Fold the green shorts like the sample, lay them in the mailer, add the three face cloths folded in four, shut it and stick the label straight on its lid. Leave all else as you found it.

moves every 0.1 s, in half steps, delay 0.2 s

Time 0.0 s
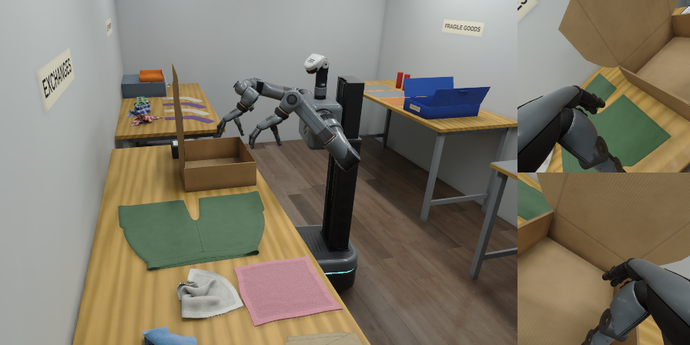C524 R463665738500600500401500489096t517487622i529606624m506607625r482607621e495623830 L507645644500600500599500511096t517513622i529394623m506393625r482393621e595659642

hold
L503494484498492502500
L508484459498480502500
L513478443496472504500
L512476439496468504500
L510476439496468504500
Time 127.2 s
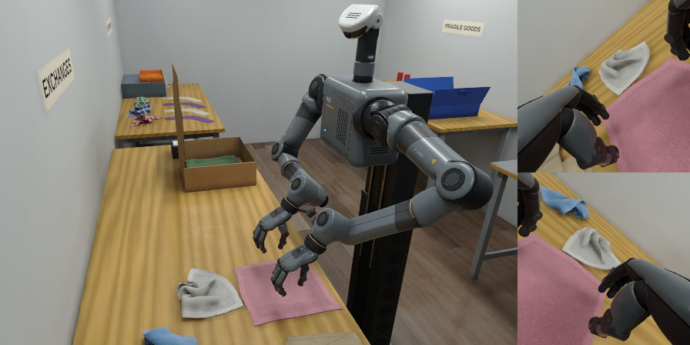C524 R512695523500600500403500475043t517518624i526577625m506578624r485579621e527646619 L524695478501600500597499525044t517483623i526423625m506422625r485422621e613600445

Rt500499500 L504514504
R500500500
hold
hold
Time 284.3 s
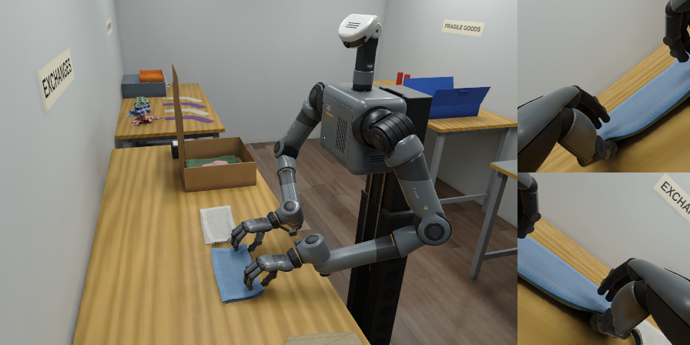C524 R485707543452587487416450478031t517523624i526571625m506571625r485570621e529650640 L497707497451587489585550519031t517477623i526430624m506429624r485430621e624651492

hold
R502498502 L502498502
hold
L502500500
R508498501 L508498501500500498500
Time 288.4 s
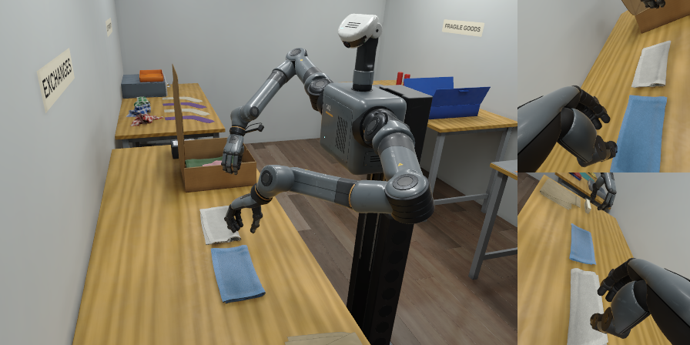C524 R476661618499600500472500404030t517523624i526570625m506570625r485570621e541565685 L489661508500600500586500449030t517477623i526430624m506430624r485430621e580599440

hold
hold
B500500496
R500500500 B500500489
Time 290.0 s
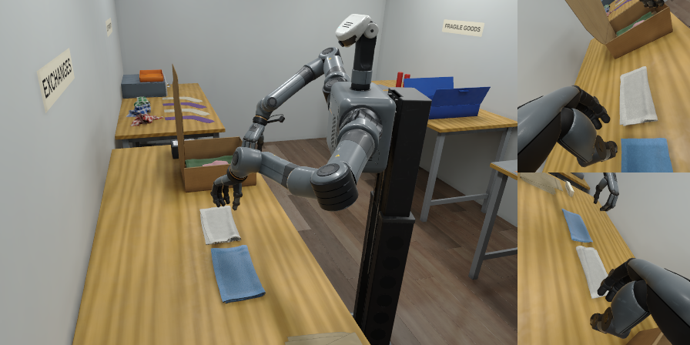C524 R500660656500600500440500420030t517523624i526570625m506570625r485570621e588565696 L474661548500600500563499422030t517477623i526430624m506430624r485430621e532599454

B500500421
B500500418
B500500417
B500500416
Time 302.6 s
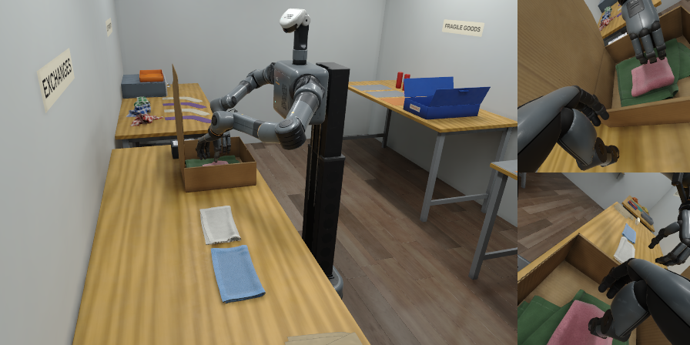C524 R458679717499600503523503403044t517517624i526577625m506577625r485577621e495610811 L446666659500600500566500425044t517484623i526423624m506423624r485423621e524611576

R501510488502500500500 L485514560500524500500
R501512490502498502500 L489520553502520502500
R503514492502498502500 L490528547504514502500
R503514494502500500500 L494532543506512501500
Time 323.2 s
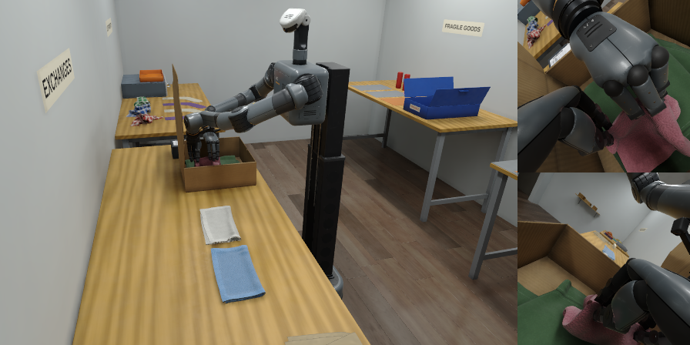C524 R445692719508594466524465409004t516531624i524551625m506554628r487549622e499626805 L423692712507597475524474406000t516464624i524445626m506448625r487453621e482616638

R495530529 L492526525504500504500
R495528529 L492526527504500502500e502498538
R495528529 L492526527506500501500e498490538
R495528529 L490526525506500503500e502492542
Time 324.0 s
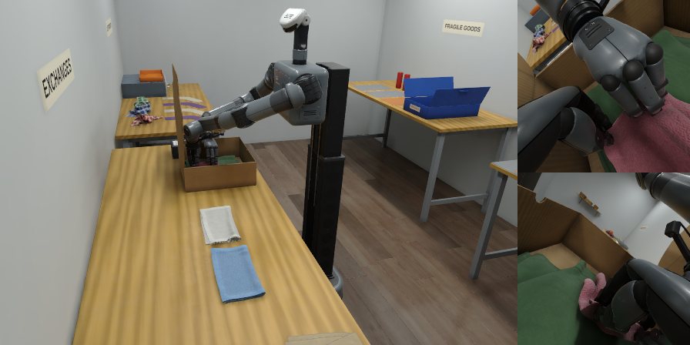C524 R442702730508594466524465409004t516531624i524551625m506554628r487548621e499629803 L420702723505598483525483405000t516464624i524445626m506448625r487453621e484617654

hold
hold
hold
hold
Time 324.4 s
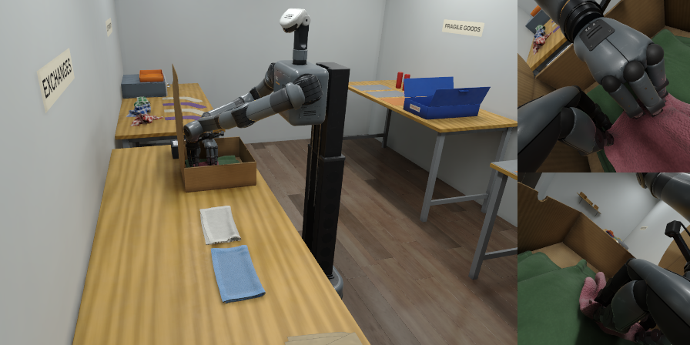C524 R442702729508594466524465409004t516531624i524551625m506554628r487548621e499629803 L420702723504599483525483405000t516464624i524445626m506448625r487453621e484617654

hold
hold
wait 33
R501504508t505536485i498478489m500484490 L498502504t505464483i498523489m500511494r500499500
R499506512t503524492i499490495m500493494r500503499 L497504508t503477490i499513494m500503496r499493500
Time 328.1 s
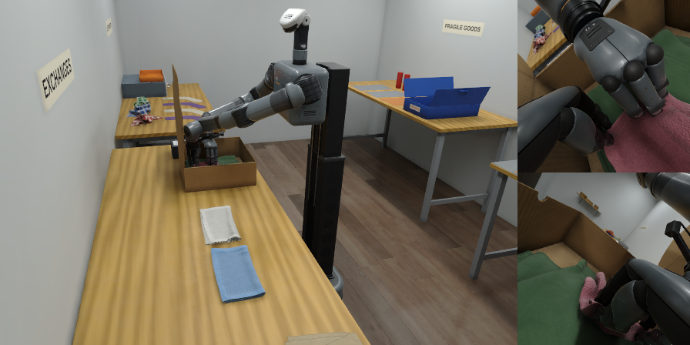C524 R442702729508594466524465409004t516531624i524551625m506554628r487548621e499629803 L420702724504599483525483405000t516464624i524445626m506448625r487453621e484617654

Rt502505498i501508500m500508498r499510500 Lt501498498i500497498m500490499r498483502
Rt501494500i501511499m500512497r498518500 L498500502t500511500i501489499m500488500r498483500
Rt501492500i501514499m500511497r499516500 Lt500513500i501488499m500486500r499490499
Rt501492500i501513498m500508497r499510499 Lt501513500i501490499m500490500r499494499
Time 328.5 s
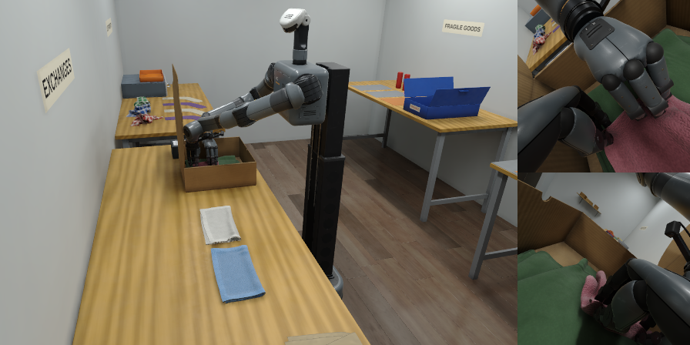C524 R442703731508594466524465409013t516531623i525559625m506563626r486559621e500629803 L419702725504598483525483405009t516465623i525439625m506440624r486438622e485617657

R500500500t501496500i501507500m500503499 Lt500505500i500496500m500496500
R500500500t500499500i500501500m500500501 L500500500t500501500i500501500
Rt500504500i500502501m500501501r500497500 Lt500498500i500502500
Rt500509499i500499500m500501500
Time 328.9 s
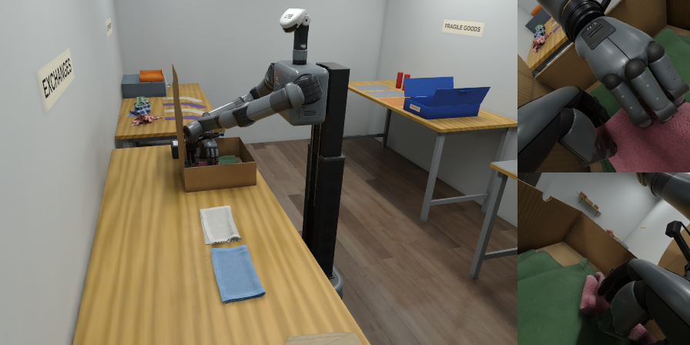C524 R442703731508594466524465409029t517524623i526570624m506569624r485569621e500629803 L419702725504598483525483405029t517476623i526431625m506431625r486432621e485617657

Rt501512498i500497499m500499499
Rt501511498i500496499m500498499
Rt500506499
R500498502t500501500i500499500r500499500 L500498504
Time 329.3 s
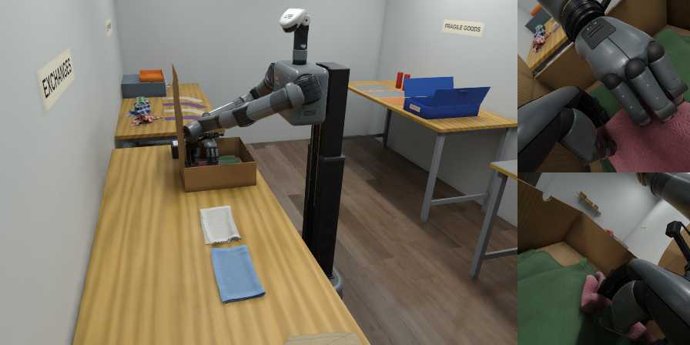C524 R442703731508594466524465409017t518535622i525568624m506569624r486566621e500629803 L419702725504598483525483405026t517475623i525432624m506431625r486432621e485617657

R499492508t500498500m500499500r500498500 L499492508
R497488514t500497501i500500501 L497488512e497486516
R495488514t500497501i500501501 L497488514e498484522
R497482514 L497480512e493486511
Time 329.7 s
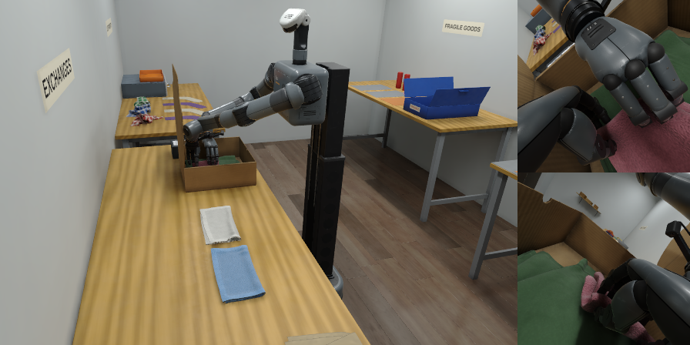C524 R441701733508594466524465409018t517534622i525568624m506568624r486564621e500628804 L419701726504598483525483405026t517475623i525432624m506431625r486432621e485615659

R501466514r500499500 L499466512e487480487
R501454514t500499500 L499454508
R501452514m500500501 L501450510
R506448518500504500500t500494501r500505500e510460525 L502448502
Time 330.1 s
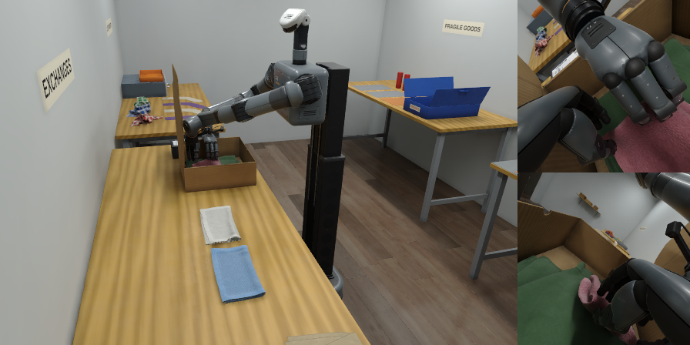C524 R441695736508594466524465409020t517532623i525568625m506568624r486563621e501624807 L418694729504598483525483405026t517475623i525432624m506431625r486432621e482611657

R512442525500510500500 L507442487
R515438529500514498500 L510436477
R517436529500514498500 L512434475
R519434526500514500500 L510436475
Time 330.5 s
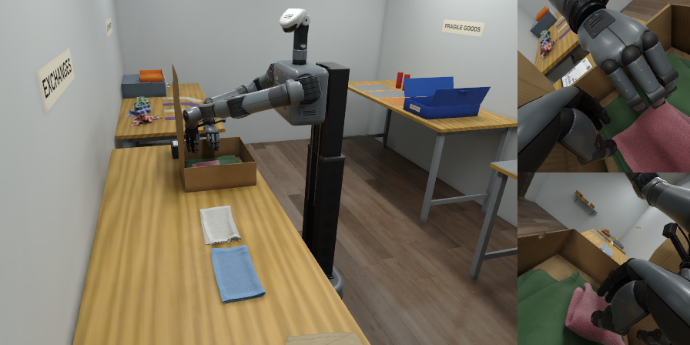C524 R443682741506594466518466408025t517526624i525568625m506568625r486568621e506614814 L420682727504598483525483405026t517475623i525432624m506432625r486432621e478604647

R519434526500516500500 L510436473
R512452521500512498500e530448517 L508450481e495468464
R505478510e511474507 L505476491
hold
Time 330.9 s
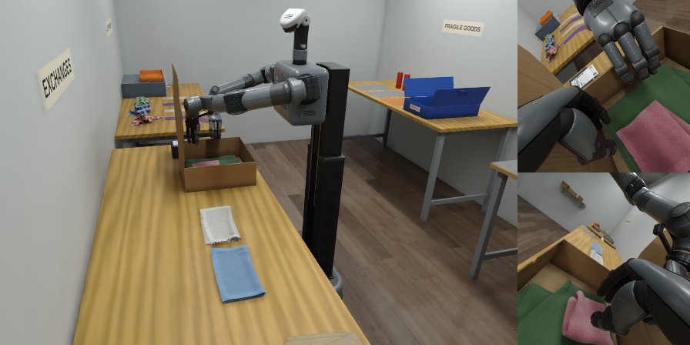C524 R447669746502594466508466406026t517526624i525568625m506568625r486568621e514601819 L422668722504599483525483405026t517475623i525432624m506432625r486432621e476597636

hold
L498502500
R502500502
R502504498t500505500i500497500m500497500r500498500 L502504500t500498500i500502500m500503500r500503500
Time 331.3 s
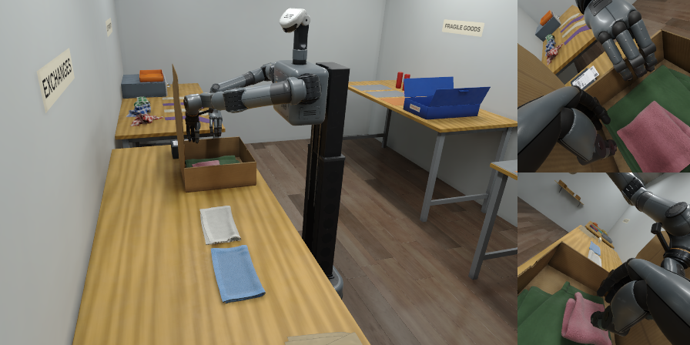C524 R446668746503594466508466406026t517526624i525568625m506568625r486568621e514600819 L421668722504598483525483405026t517475623i525432624m506432625r486432621e476596636

R498526476500494502500t500507500i499495500m500494500r500496500 L502528498t500496500i500504500m500505500r501506500
R492548453500488502500t500507500i499494500r500496500 L499552492i500504500m500505500
R488558441500486500500i499494500m500494500r500496500 L499564490t500496500i500504500m500505500r501506500
R488560439500484500500t500503499i500498499m500498499r501494500 L499566488t500497500i500504500m500505500
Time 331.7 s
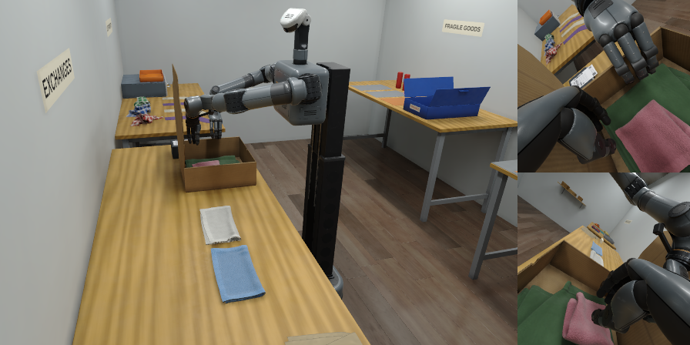C524 R446674742504594466512466407015t517532624i525564625m506563625r486565621e510606817 L422674721504598483525483405019t517471623i525435624m506436625r486437621e477599637

R490558441500484500500t500509497i500495498m500497499 L501564488t500497500i500504500
R495556444500486500500t500501500i500498500m500499500r500497500 L503562490t500497500i500503500
R496558460500492502500 L502560496i500501500e508526519
R496562478e483536473 L500558502t500492498i500504499m500503499
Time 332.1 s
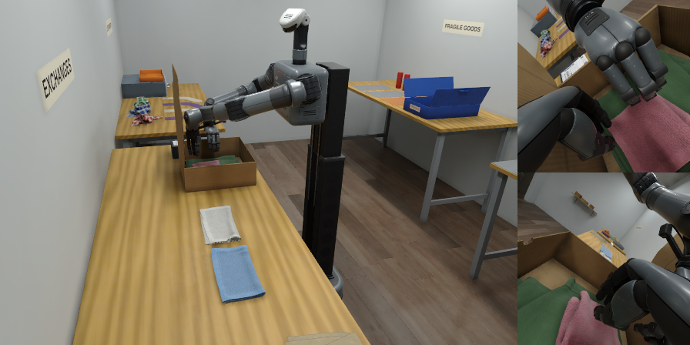C524 R444687729509594466523465409004t517538622i525559624m506560624r486559621e501620809 L422688719505598483525483405011t517468623i525440625m506441625r486441621e479607639

R495564488e488532475 L500556504t499500500i500501500m500501500
R493558489 L500552504t500496499i500503499m500501499
R495540492 L500538502t500502501i500499500m500499500
R500522500 L500522502
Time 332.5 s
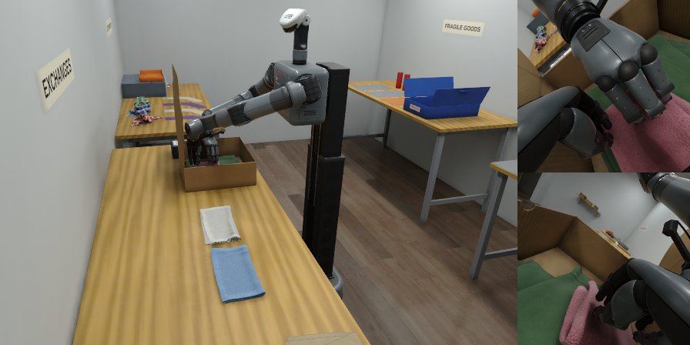C524 R443701725509594466524465409008t517535624i525559625m506560625r486559621e498628803 L422701719505598483525483405005t517464623i524442624m506442624r486441621e481613645

R500516504 L500514502i500498501m500499501
R500516504t499499500 L498512502
L498508502
R500506502t499497500 L500504502i500498501
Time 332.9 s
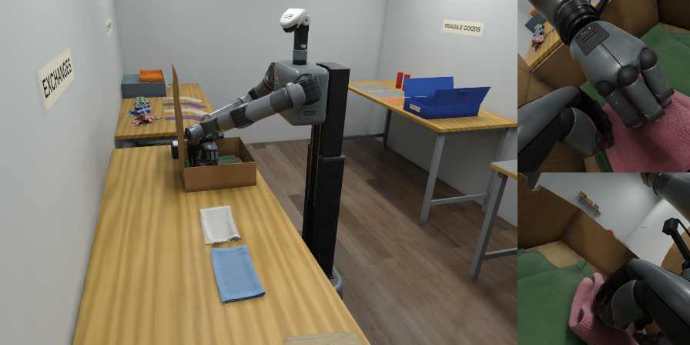C524 R442705725508594466524465409006t517537623i525559625m506560625r486559621e497630801 L422705720504599483525483405007t517465623i524442624m506441625r486441621e483616649

Rm500499500
Rt499495501 Li500497501
hold
R499504506t499495502 L497502506i500496501
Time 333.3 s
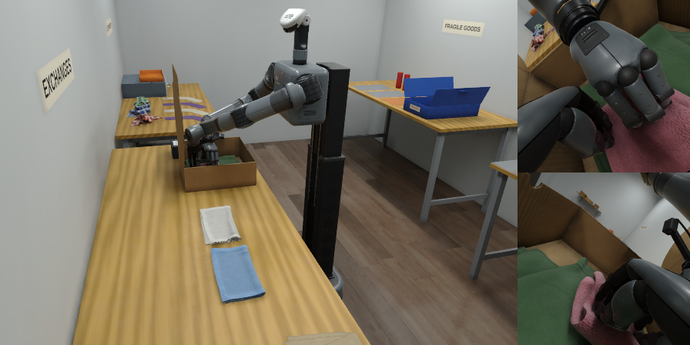C524 R442705725508594466524465409006t517537623i525559625m506559625r486559621e497631801 L422705720504599483525483405007t517465623i524443624m506441625r486441621e483616649

R497504510t499494502 L497502510
R497504514 L497502512
R497504516t499493501 L497502512i500496501
R496506516t499492501 L497502512i500495501
